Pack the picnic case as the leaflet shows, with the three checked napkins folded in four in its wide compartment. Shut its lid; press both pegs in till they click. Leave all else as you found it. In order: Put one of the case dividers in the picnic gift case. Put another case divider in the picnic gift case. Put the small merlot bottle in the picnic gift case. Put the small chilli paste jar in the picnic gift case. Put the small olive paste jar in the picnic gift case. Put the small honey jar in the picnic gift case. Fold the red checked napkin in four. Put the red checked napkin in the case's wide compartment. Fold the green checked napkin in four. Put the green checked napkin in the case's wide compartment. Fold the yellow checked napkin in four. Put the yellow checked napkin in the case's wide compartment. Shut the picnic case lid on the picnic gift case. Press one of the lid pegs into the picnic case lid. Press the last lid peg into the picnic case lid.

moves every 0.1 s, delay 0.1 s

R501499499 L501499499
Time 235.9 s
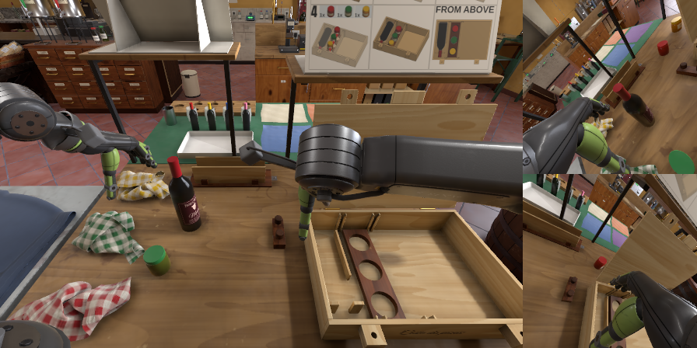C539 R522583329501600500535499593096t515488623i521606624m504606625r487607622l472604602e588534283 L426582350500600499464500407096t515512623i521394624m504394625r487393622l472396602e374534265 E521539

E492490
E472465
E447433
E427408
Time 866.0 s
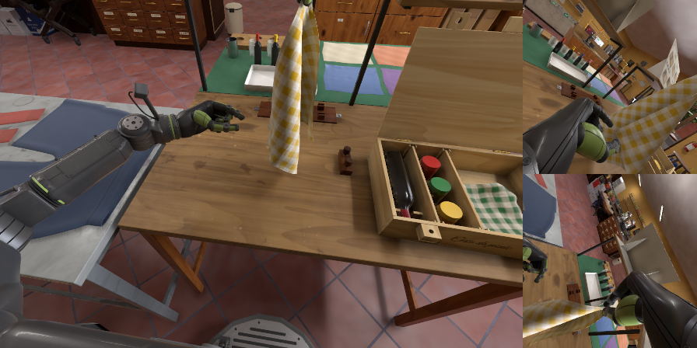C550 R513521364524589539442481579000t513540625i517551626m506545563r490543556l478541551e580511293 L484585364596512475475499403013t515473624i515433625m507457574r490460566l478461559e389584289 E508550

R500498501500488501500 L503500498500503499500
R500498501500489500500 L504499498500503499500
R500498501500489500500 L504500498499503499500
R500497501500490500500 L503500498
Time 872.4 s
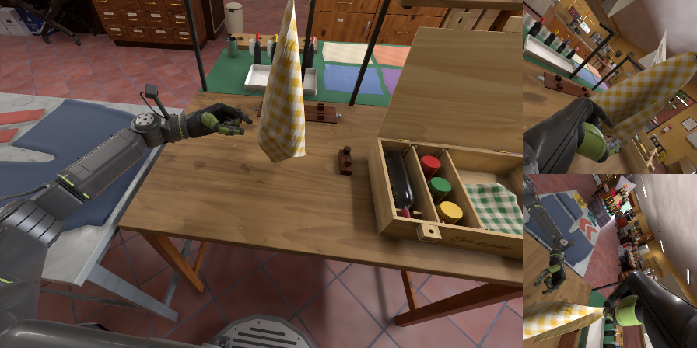C550 R510520368497589545406481530000t512540625i517551625m506545563r490543556l478541551e581521298 L488587362591506459459499409013t515473624i515433625m507457574r490460566l478461559e397589294 E508550

hold
hold
hold
hold
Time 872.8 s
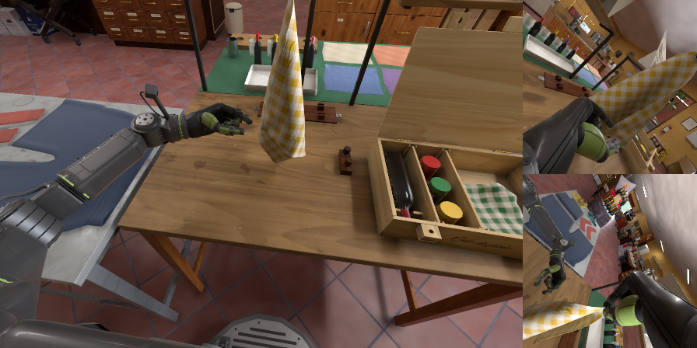C550 R510520368497589545406481530000t512540625i517551625m506545563r490543556l478541551e581521298 L488587362591506459459499409013t515473624i515433625m507457574r490460566l478461559e397589294 E508550

hold
hold
hold
hold
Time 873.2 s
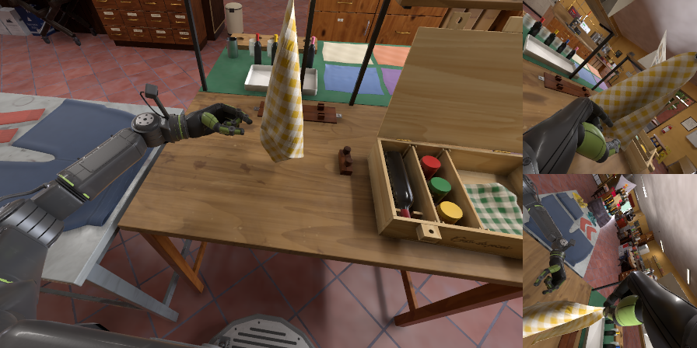C550 R510520368497589545406481530000t512540625i517551625m506545563r490543556l478541551e581521298 L488587362591506459459499409013t515473624i515433625m507457574r490460566l478461559e397589294 E508550

hold
hold
hold
hold
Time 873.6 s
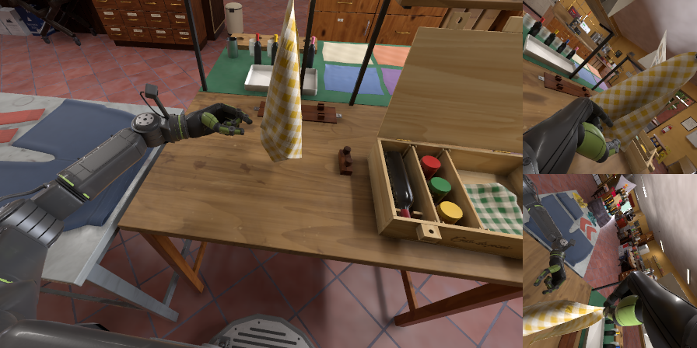C550 R510520368497589545406481530000t512540625i517551625m506545563r490543556l478541551e581521298 L488587362591506459459499409013t515473624i515433625m507457574r490460566l478461559e397589294 E508550

hold
hold
hold
hold
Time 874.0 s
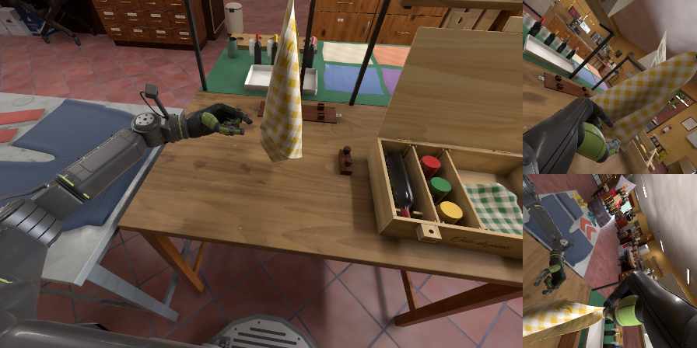C550 R510520368497589545406481530000t512540625i517551625m506545563r490543556l478541551e581521298 L488587362591506459459499409013t515473624i515433625m507457574r490460566l478461559e397589294 E508550

hold
hold
hold
hold
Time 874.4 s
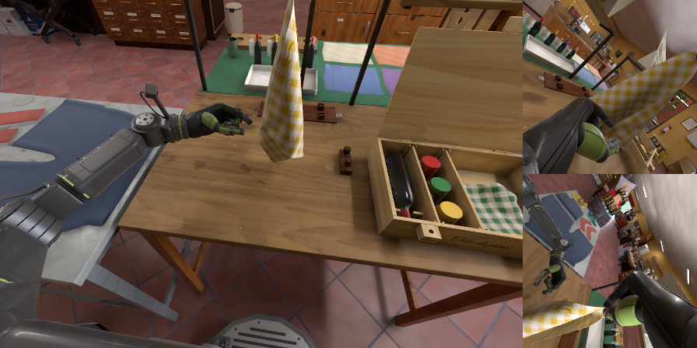C550 R510520368497589545406481530000t512540625i517551625m506545563r490543556l478541551e581521298 L488587362591506459459499409013t515473624i515433625m507457574r490460566l478461559e397589294 E508550

hold
hold
hold
hold
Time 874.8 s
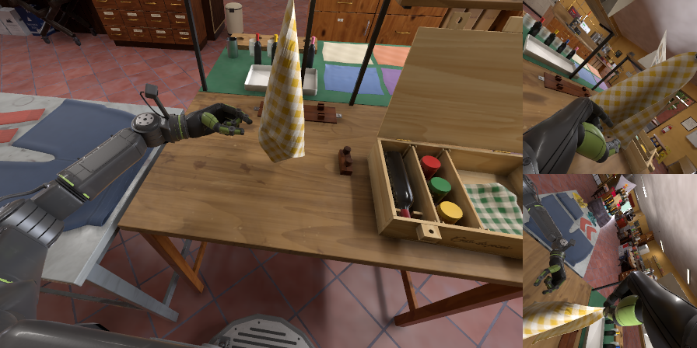C550 R510520368497589545406481530000t512540625i517551625m506545563r490543556l478541551e581521298 L488587362591506459459499409013t515473624i515433625m507457574r490460566l478461559e397589294 E508550

hold
L502499500
L503500502
L505500504
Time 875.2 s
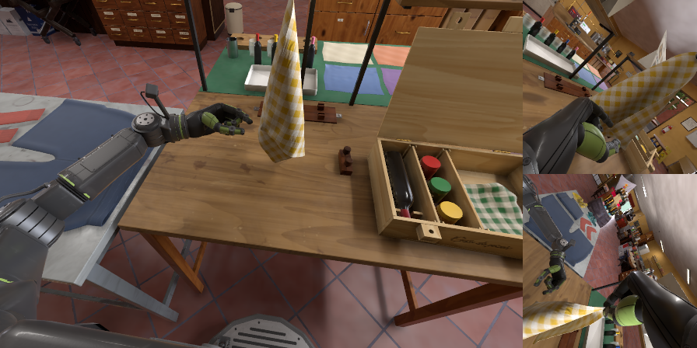C550 R510520368497589545406481530000t512540625i517551625m506545563r490543556l478541551e581521298 L488587362591506459459499409013t515473624i515433625m507457574r490460566l478461559e397589294 E508550

L506500504
L507501504
L509502504
L510502502
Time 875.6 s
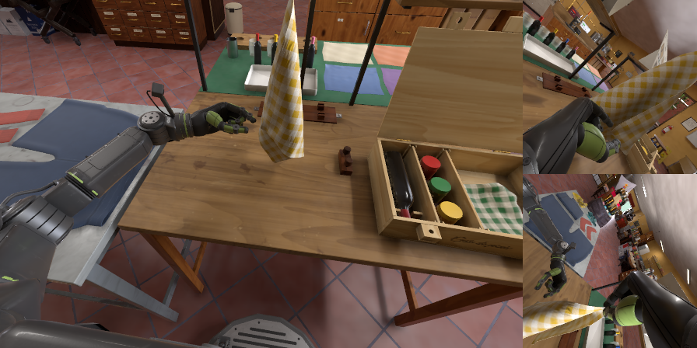C550 R510520368497589545406481530000t512540625i517551625m506545563r490543556l478541551e581521298 L490588365591506459459499409013t515473624i515433625m507457574r490460566l478461559e399590296 E508550

L511501499
L511501497
L511500497e503499503
L511500496
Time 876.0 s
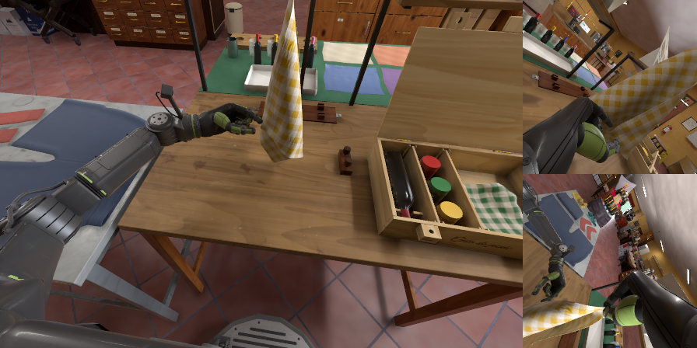C550 R510520368497589545406481530000t512540625i517551625m506545563r490543556l478541551e581521298 L495589365591506459459499409013t515473624i515433625m507457574r490460566l478461559e402591297 E508550

L510500495
L509500494
L507499495
L505499496
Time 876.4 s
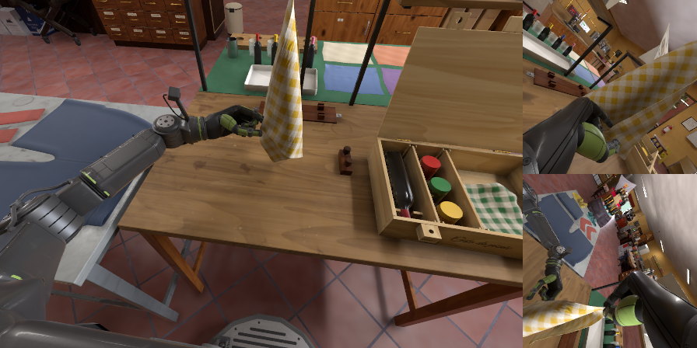C550 R510520368497589545406481530000t512540625i517551625m506545563r490543556l478541551e581521298 L499589363591506459459500409013t515473624i515433625m507457574r490460566l478461559e403591298 E508550

L504499496
L503499497
hold
hold
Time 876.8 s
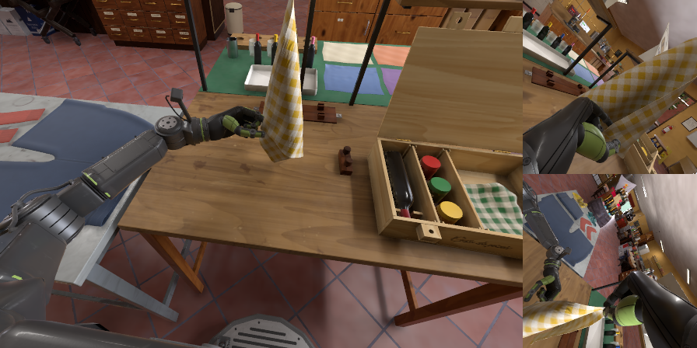C550 R510520368497589545406481530000t512540625i517551625m506545563r490543556l478541551e581521298 L500590362591506459459499409013t515473624i515433625m507457574r490460566l478461559e403591298 E508550

hold
hold
hold
hold
